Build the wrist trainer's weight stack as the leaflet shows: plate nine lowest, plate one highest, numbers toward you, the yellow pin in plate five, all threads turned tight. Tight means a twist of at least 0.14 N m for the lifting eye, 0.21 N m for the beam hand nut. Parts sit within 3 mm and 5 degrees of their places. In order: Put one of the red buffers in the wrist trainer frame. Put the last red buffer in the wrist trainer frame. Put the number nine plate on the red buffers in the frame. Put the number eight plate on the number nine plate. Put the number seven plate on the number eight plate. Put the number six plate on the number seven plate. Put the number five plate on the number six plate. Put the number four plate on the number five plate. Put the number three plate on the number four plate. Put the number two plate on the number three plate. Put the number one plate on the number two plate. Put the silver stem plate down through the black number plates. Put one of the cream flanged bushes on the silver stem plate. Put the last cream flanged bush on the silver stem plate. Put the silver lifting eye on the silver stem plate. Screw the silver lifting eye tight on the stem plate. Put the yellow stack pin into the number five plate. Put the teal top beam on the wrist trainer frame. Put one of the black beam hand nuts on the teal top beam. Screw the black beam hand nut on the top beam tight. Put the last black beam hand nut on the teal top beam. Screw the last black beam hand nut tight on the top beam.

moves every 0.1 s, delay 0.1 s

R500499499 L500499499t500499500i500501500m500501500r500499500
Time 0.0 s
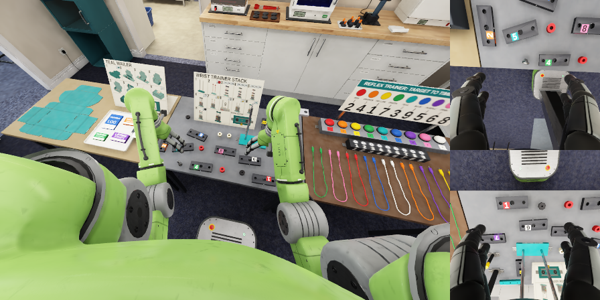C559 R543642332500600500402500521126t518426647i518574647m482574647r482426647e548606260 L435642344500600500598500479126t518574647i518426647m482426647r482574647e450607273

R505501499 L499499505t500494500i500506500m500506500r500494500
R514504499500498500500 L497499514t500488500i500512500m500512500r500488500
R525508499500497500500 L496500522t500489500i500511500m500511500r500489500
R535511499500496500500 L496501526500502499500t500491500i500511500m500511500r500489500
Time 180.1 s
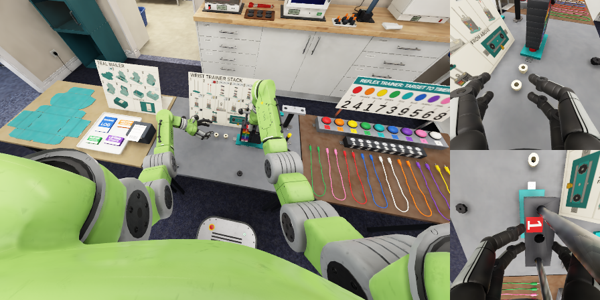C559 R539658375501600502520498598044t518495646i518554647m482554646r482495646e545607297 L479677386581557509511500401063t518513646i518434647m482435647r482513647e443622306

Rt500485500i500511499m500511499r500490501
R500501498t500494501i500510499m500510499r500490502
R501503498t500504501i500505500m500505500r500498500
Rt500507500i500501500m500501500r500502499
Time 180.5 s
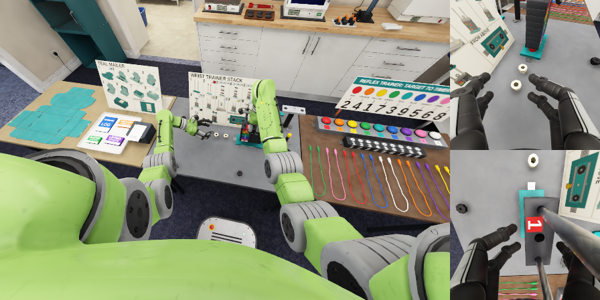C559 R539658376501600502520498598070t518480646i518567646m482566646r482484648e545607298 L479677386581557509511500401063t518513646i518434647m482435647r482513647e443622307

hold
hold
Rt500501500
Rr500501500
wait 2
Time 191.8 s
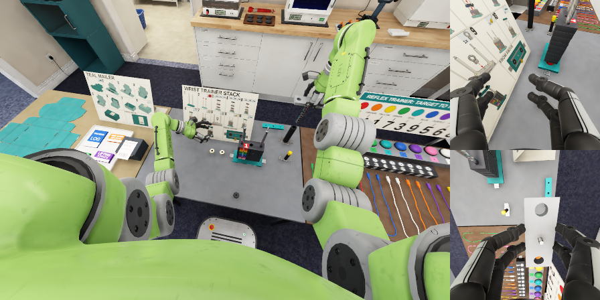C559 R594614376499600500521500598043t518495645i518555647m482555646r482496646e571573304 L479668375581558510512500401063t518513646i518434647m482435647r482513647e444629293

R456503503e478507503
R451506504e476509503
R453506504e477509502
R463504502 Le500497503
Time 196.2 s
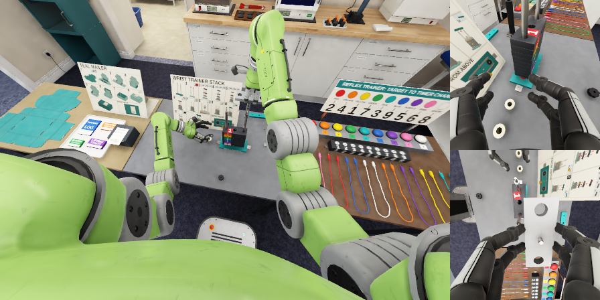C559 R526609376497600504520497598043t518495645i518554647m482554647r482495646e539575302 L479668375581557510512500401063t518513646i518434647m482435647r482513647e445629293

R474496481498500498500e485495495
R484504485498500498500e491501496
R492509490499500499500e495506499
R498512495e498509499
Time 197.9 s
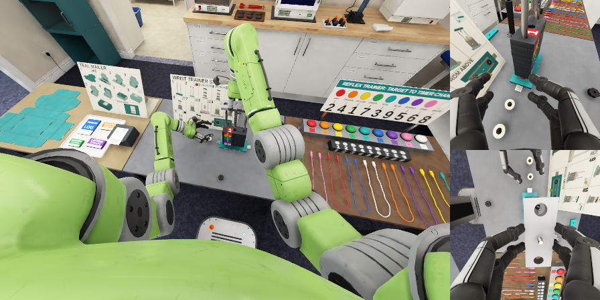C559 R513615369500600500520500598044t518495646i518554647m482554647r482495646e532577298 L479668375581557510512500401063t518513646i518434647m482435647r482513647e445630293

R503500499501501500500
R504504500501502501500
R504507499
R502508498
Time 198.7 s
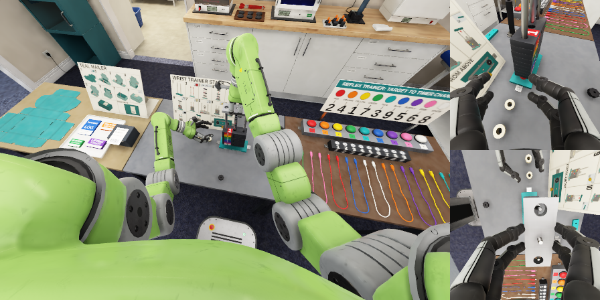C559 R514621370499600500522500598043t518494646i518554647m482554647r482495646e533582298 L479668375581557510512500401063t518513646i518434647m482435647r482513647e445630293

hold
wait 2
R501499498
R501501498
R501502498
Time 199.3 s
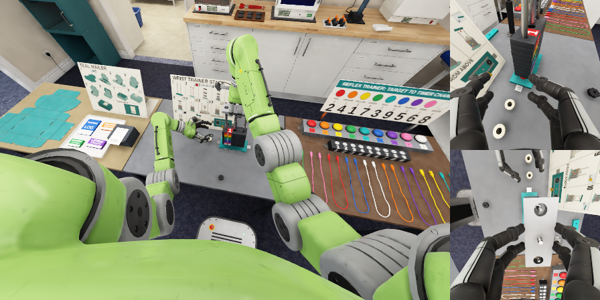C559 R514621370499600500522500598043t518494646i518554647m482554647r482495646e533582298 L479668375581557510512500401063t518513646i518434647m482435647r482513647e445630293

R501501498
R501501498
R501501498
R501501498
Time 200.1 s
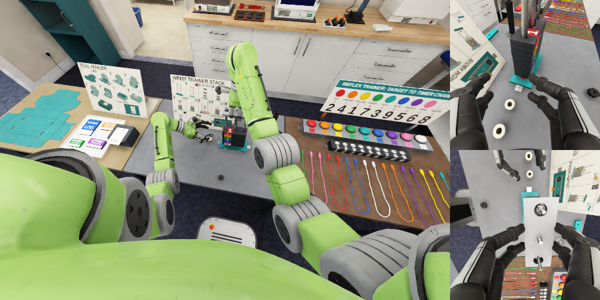C559 R514626370499600500522500598043t518494646i518554647m482554647r482495646e533586298 L479668375581557510512500401063t518513646i518434647m482435647r482513647e445630293

R501502498
R501502498502499500500
R501502498
hold
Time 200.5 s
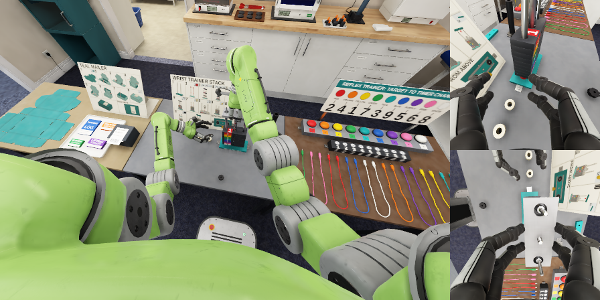C559 R514628370499600501522500598043t518494646i518554647m482554647r482495647e533588297 L479668375581557510512500401063t518513646i518434647m482435647r482513647e445630293

hold
hold
R500503498
R500511498
R501516497
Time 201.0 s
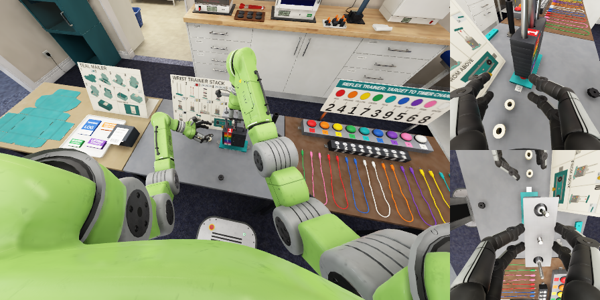C559 R514630370499600501521499598043t518494646i518554647m482554647r482495647e533589297 L479668375581557510512500401063t518513646i518434647m482435647r482513647e445630293

R501515498
R501515498
R501516498
R501516498e500508501
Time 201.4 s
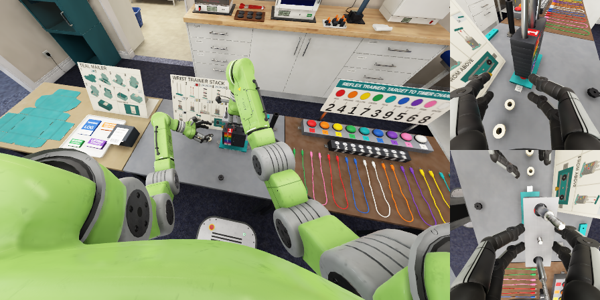C559 R514639370499600501521499598043t518494646i518554647m482554647r482495647e533596296 L479668375581557510512500401063t518513646i518434647m482435647r482513647e445630293

R500516498e500506500
R500516498501500500500
R501516498
R501514499
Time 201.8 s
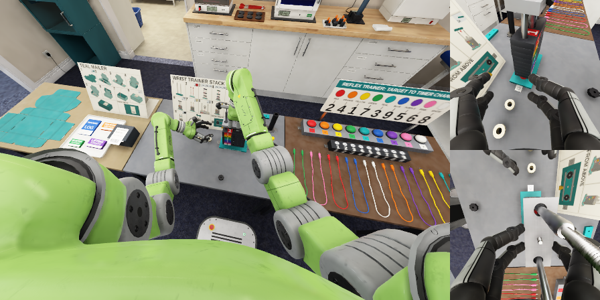C559 R513646370499600501521500598043t518494646i518554647m482554647r482494647e534599296 L479668375581557510512500401063t518513646i518434647m482435647r482513647e445630293

R501512499501500500500
R501510498
R500506498
R500502498
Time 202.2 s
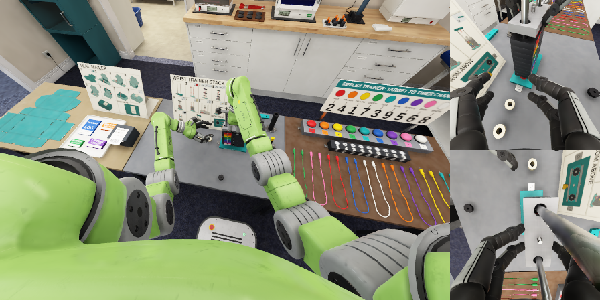C559 R513653370500600500521500598043t518494646i518554647m482554647r482494647e534602295 L479668375581557510512500401063t518513646i518434647m482435647r482513647e445630293

hold
hold
hold
R502497499
R502499499
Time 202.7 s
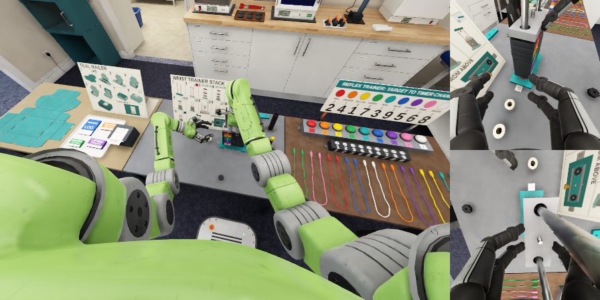C559 R513655370500600501521500598043t518494646i518554647m482554647r482494647e534603295 L479668375581557510512500401063t518513646i518434647m482435647r482513647e445630293

R502499499
R501498499
R501497499
hold
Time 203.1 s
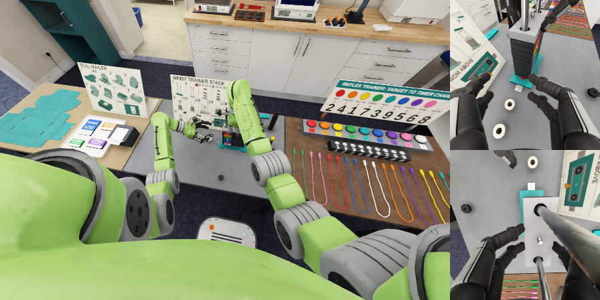C559 R514655370499600500521500598043t518494646i518554647m482554647r482494647e534604295 L479668375581557510512500401063t518513646i518434647m482435647r482513647e445630293

hold
Rt500503497i500486501m500487501r500517490
Rt500489500i500509500m500509500r500492500
Rt500487499i500510499m500510499r500493499
Rt500485500i500513498m500512498r500493499
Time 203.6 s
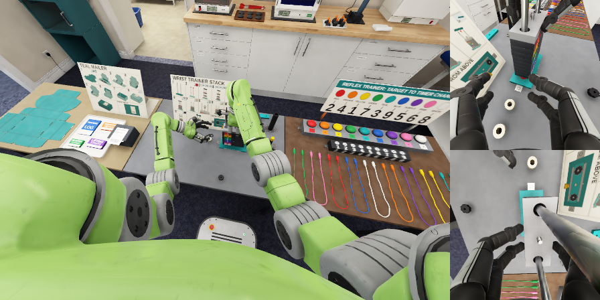C559 R514655370499600501521499598053t518488646i518557647m482557647r482491646e534604295 L479668375581557510512500401063t518513646i518434647m482435647r482513647e445630293

R501503497499500500500t500499500i500509499m500508499r500495500
Rt500506501i500504500m500504500r500499501
Ri500500501m500500501
Ri500498501
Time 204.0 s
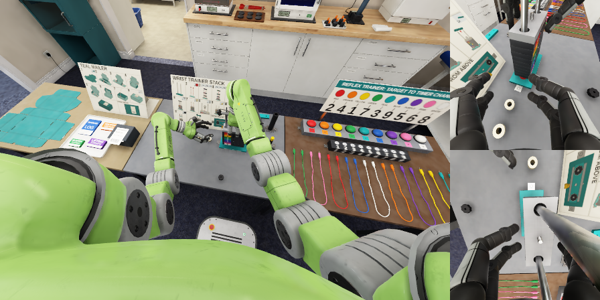C559 R514655370499600500521500598067t518485646i518567646m482567646r482486646e534603296 L479668375581557510512500401063t518513646i518434647m482435647r482513647e445630293

R501500498
hold
hold
hold
R501491499 L500506507t500514501i500502500m500502500r500515500
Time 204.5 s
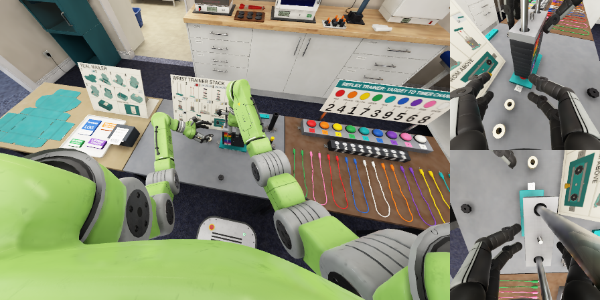C559 R514656370500600500521500598063t518487646i518566647m482566647r482487647e534603296 L479668375581557510512500401063t518513646i518434647m482435647r482513647e445630293

R501482498 L498515515t500515500i500508500m500507500
R499480493 L497523521500501500500i500511500m500511500
R498484486 L496527523i500511500m500511500
R496486477 L498526516i500511500m500511500
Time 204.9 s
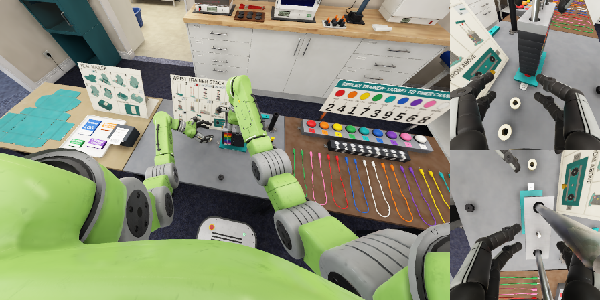C559 R514650370499600501521499598063t518487646i518566647m482566647r482487647e534602295 L478674380582557509511499401069t518527647i518441647m482441647r482526647e444627300

R495487468 L499521506i500511500m500511500
R496488462501501499500 L500512499i500511500m500511500
R499488461501502499500 Li500511500m500511500
R506490467502503499500 Li500512500m500512500
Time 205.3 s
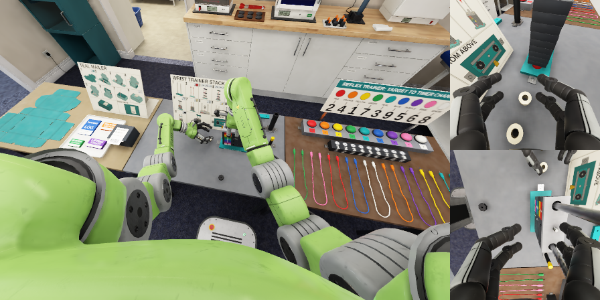C559 R511645356500600503522497598063t518487646i518566647m482566647r482487647e535605282 L478683385582557508511500401055t518528646i518456647m482456647r482528647e442624307

R514492474503504499500 Li500512500m500512500
R526493482504506499500 Li500508500m500507500r500499500
R536492489504508499500 Lt500494499i500507499m500507499r500491498
R544490498505510499500e517501489 Lt500500501i500502500m500503500r500500499
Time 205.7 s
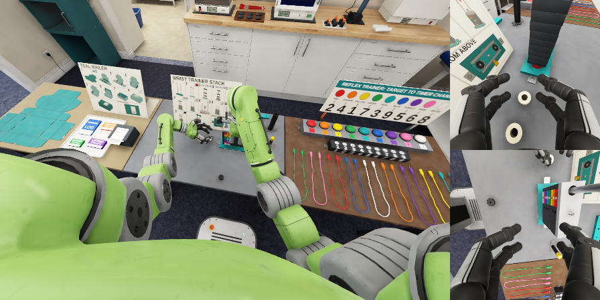C559 R517641348501600508527492596063t518487646i518566647m482566647r482487647e538607275 L478683385582557509511500401044t518528646i518468647m482468647r482527647e442624308

R550489506505511500500e517499497 Lt500501500i500503500m500503500r500502500
R554489516505511500500e517498506 Lm500502500
R556489523505511500500e517497514 Lt500501500i500502500
R557488527505512500500e518494518
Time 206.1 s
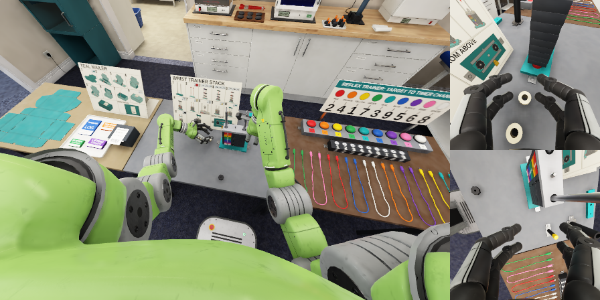C559 R536637350502599515541486590063t518487646i518566647m482566647r482487647e545608272 L477683385581557509511500401039t518527646i518471647m482472647r482527646e442624308

R557488528505512501500e518494521
R555488528505511501500e520495523 Le499497503
R553488526505510501500
R547489523505509500500
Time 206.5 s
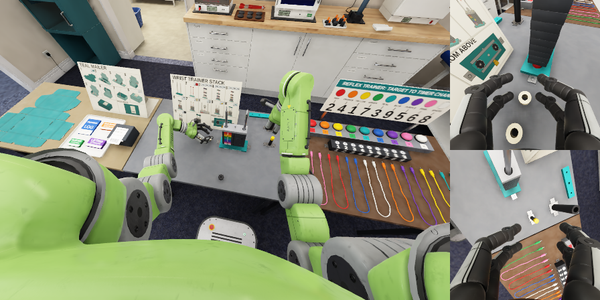C559 R559632362504598520555481581063t518487646i518566647m482566647r482487647e553605280 L477683385581557509511500401039t518527647i518472647m482472647r482527647e442624307

R539492519505508500500
R528493514504506500500
R518495509503504501500
R509497504 L500499499
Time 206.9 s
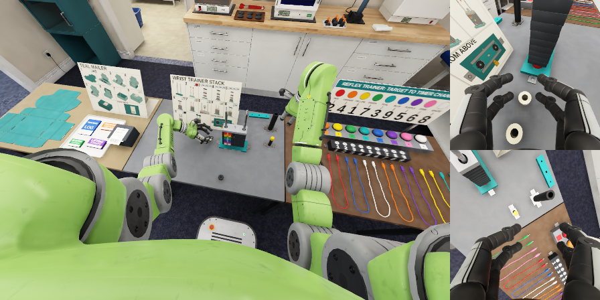C559 R575629370505597525564478573063t518487646i518566647m482566647r482487647e559603286 L477683385581557509511500401039t518527647i518472647m482472647r482527647e442624307

hold
hold
hold
hold
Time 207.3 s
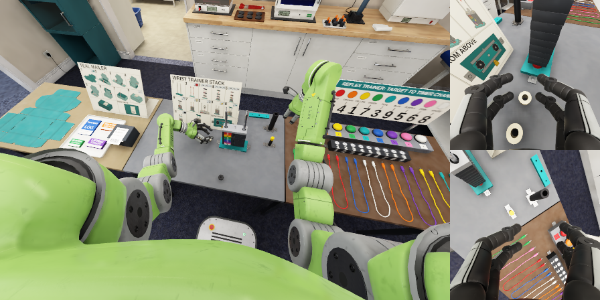C559 R578629371505596526565477572063t518487646i518566647m482566647r482487647e561603287 L477683385581557509511500401039t518527647i518472647m482472647r482527647e442624307

hold
R500500499
hold
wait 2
L502506499
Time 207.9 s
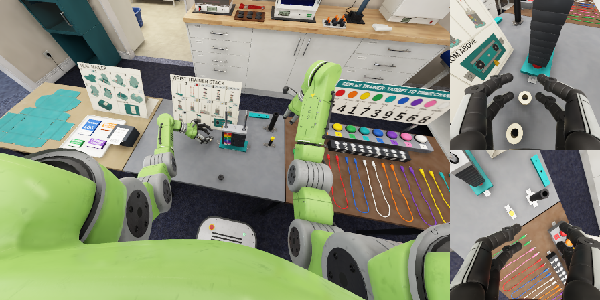C559 R577629371505596526565477572063t518487646i518566647m482566647r482487647e560603287 L477683385581557509511500401039t518527647i518472647m482472647r482527647e442624307

L503513499
L503514498500501500500
L502510498
L501505498
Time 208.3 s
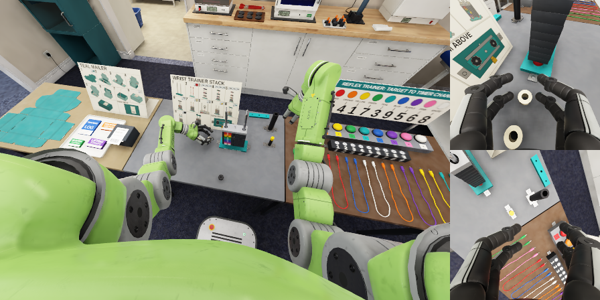C559 R577629371505596526565477572063t518487646i518566647m482566647r482487647e560603287 L478687385582557508510500401039t518527647i518472647m482472647r482527647e442623309

hold
hold
hold
hold
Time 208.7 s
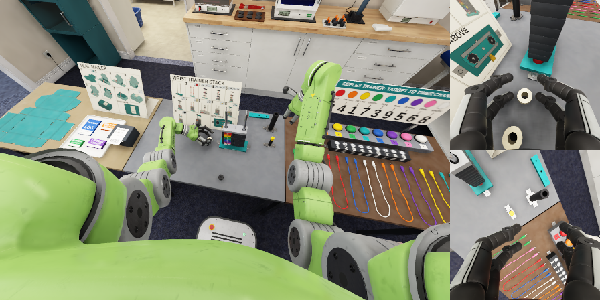C559 R577629371505596526565477572063t518487646i518566647m482566647r482487647e560603287 L478689385582557508510500401039t518527647i518472647m482472647r482527647e442622310

hold
L501499499
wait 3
Lm500507502r500493502
Lm500514498r500487498
Lm500515497r500485497
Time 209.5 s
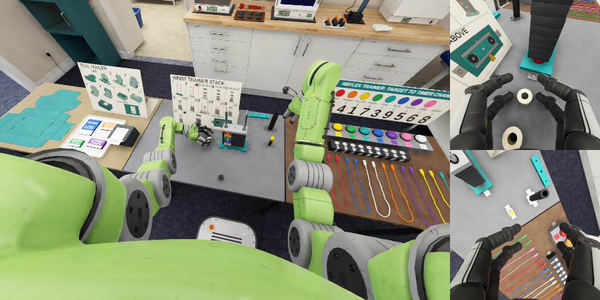C559 R577629371505596526565477572063t518487646i518566647m482566647r482487647e560603287 L478689385582557508510500401039t518527647i518472647m482474647r482526647e442622310

Lm500515495r500485495
Lm500516494r500484494
hold
hold
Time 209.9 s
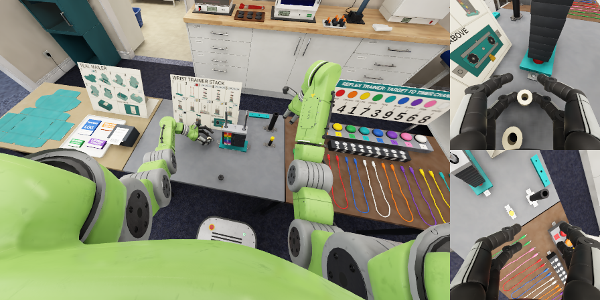C559 R577629371505596526565477572063t518487646i518566647m482566647r482487647e560603287 L478689385582557508510500401039t518527647i518472647m482481646r482518646e442622310

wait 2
L500490499
L500481498
L501472497
L503466495500499500500
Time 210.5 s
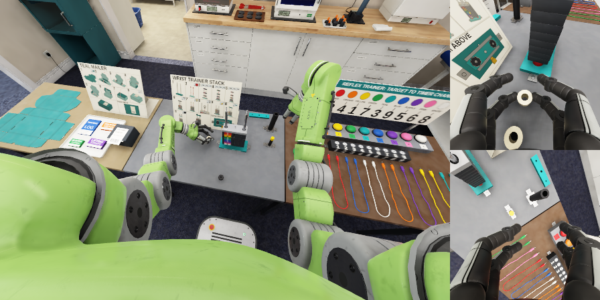C559 R578629371505596526565477572063t518487646i518566647m482566647r482487647e560603287 L478685385581557508510500401039t518527647i518472647m482481646r482518646e442623308

L507461488500496502500
L512459479499493503500
L518455470498489505500
L523451465498486506500
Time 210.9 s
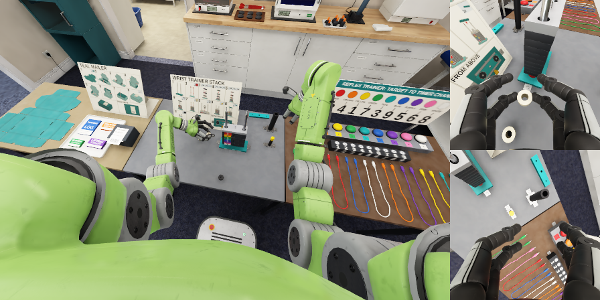C559 R578629371505596526565477572063t518487646i518566647m482566647r482487647e561603287 L481671380579560513516500401039t518527647i518472647m482481646r482518646e446628296

L528449464498483505500
L531448467498482504500e514504456
L533447471499480504500e512501465
L535447477499479503500e510498475
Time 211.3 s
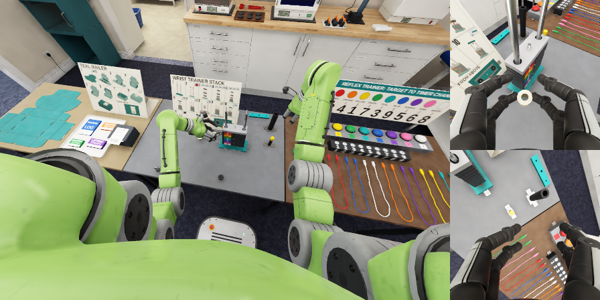C559 R577629372505596526565477572063t518487646i518566647m482566647r482487647e560603288 L490651368568567529539500408039t518527647i518472647m482481646r482518646e452631276

L537446484500479501500
L538446492502479499500
L537448503503479498500
L537450512504480496500
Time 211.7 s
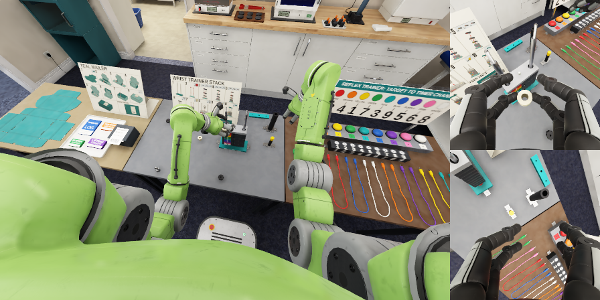C559 R578629372505596526565477572063t518487646i518566647m482566647r482487647e560603288 L505629361554569548565503424039t518527647i518472647m482481646r482518646e456629269

L535456519505482495500
L532463522505484495500
L527471521505487495500
L521480517505489495500
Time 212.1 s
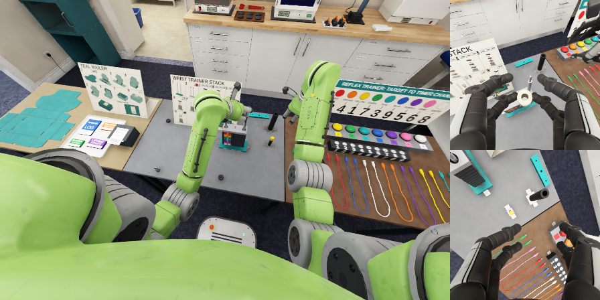C559 R577629372505596526565477572063t518487646i518566647m482566647r482487647e560603288 L519611369542563565583502444039t518527647i518472647m482481646r482518646e465624278

L515493512504493496500
L509503508503496498500
L504510504501498499500
L500513501
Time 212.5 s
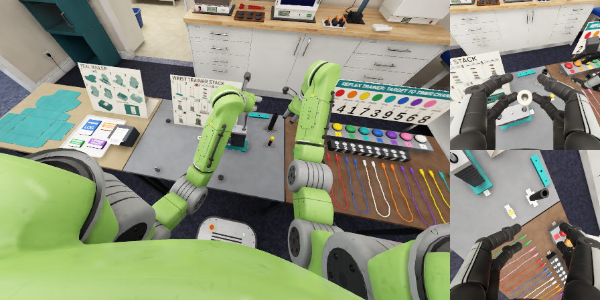C559 R577629372505596526565477572063t518487646i518566647m482566647r482487647e560603288 L526606375538557573589500454039t518527647i518472647m482481646r482518646e470622282

L499510499
hold
hold
hold
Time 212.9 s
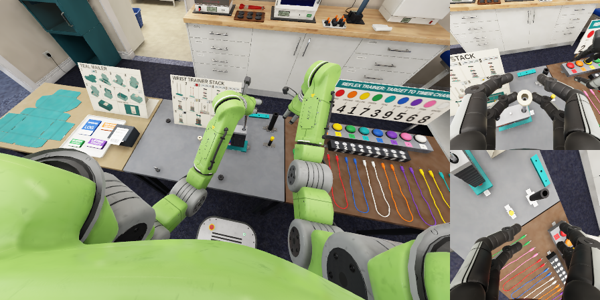C559 R577629372505596526565477572063t518487646i518566647m482566647r482487647e560603288 L526610375538557573589500454039t518527647i518472647m482481646r482518646e469624280

L499499499501499500500
L500500499
L501503500
L502507502
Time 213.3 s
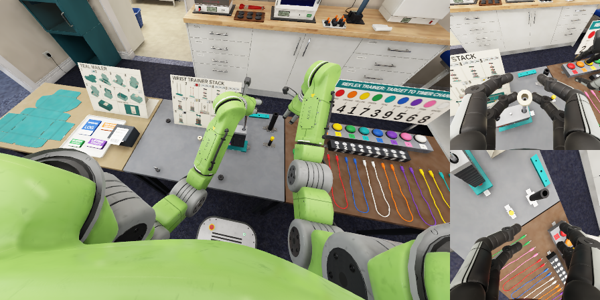C559 R577629372505596526565477572063t518487646i518566647m482566647r482487647e560603288 L526610375537557574589500455039t518527647i518472647m482481646r482518646e469624280

L502512502
L501514500
L500513499
L499510498500500500500
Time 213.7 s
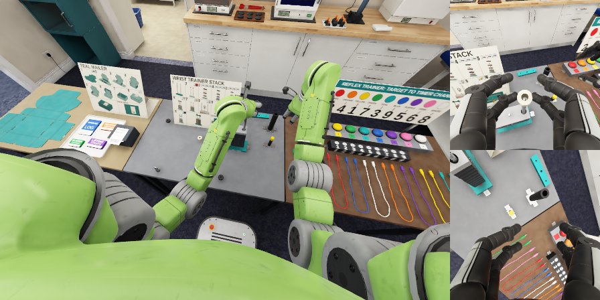C559 R577629372505596526565477572063t518487646i518566647m482566647r482487647e560603288 L527615376537557573589500455039t518527647i518472647m482481646r482518646e469625279

hold
hold
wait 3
L499500499
hold
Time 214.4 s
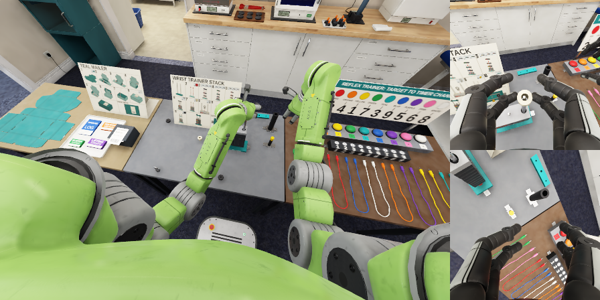C559 R577629372505596526565477572063t518487646i518566647m482566647r482487647e560603288 L527618376537557573589500455039t518527647i518472647m482481646r482518646e468626278

hold
hold
L498503499
L497508499
L498514499500501500500
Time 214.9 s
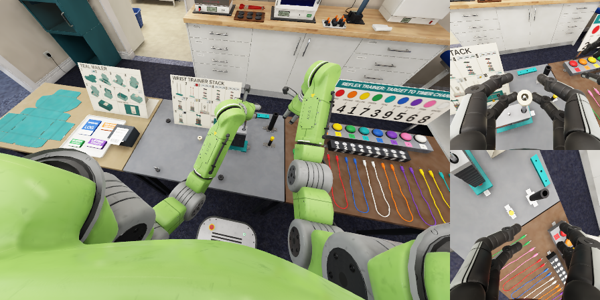C559 R577629372505596526565477572063t518487646i518566647m482566647r482487647e560603288 L527618376537557573589500455039t518527647i518472647m482481646r482518646e468627278

L499520499e497508495
L499531500
L499540499
L498539499
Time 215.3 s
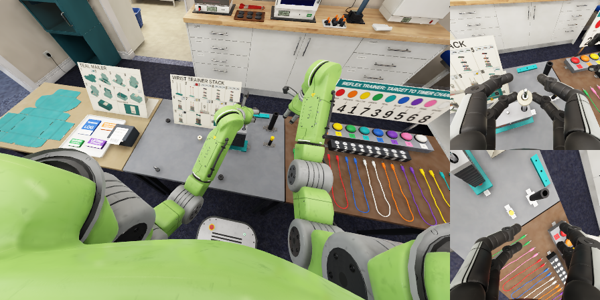C559 R577628372505596526565477572063t518487646i518566647m482566647r482487647e560603288 L527626376537557573589500454039t518527647i518472647m482481646r482518646e466629275

L498534498
L499526499
L499519499
L499513499
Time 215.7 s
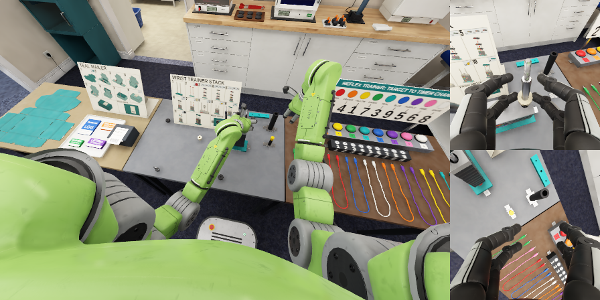C559 R577628372505596526565477572063t518487646i518566647m482566647r482487647e560603288 L527640376537557573589500454039t518527647i518472647m482482646r482518646e463633271

L499508499
L499505499
hold
hold
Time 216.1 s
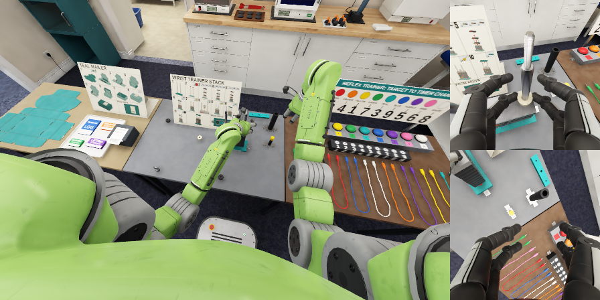C559 R577628372505596526565477572063t518487646i518566647m482566647r482487647e560603288 L527645376537557573589500454039t518527647i518472647m482482646r482518646e462633270

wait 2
L498500498
L498500498499500500500
L499501498
L499502498
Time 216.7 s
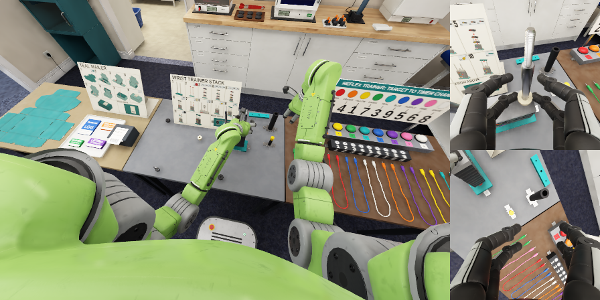C559 R577628372505596526565477572063t518487646i518566647m482566647r482487647e560603288 L526645376537558573589500454039t518527647i518472647m482482646r482518646e462633269

L499503498
L498504499
L498504499
L499504498
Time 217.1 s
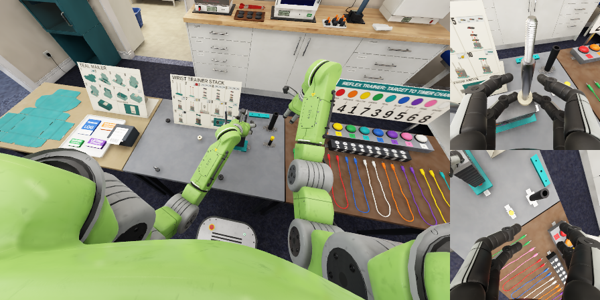C559 R577628372505596526565477572063t518487646i518566647m482566647r482487647e560603288 L526646376537558573589500454039t518527647i518472647m482482646r482519646e462634269

L499504498
L499503498
hold
hold
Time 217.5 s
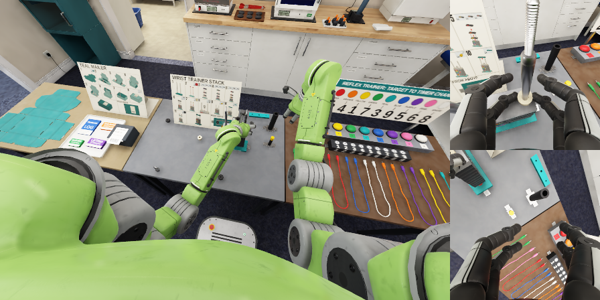C559 R577628372505596526565477572063t518487646i518566647m482566647r482487647e560603288 L527648376537558573589500454039t518527647i518472647m482482646r482518646e461634269

hold
L498500499m500490500r500510500
Lm500491499r500509499
Lm500491499r500509499
Lm500489500r500507500
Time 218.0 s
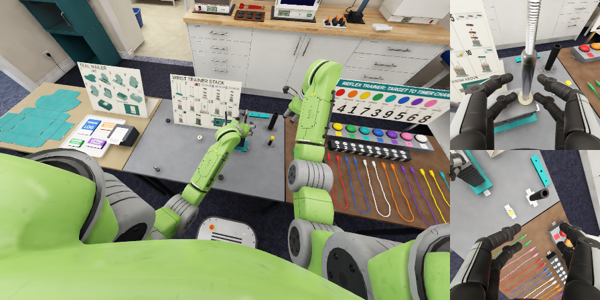C559 R577628372505596526565477572063t518487646i518566647m482566647r482487647e560603288 L526648376537558573589500454039t518527647i518472647m482478645r482525646e461634269

Lm500486501r500502501
Lm500487502r500499501
Lm500491503
L499501499m500497502r500498500
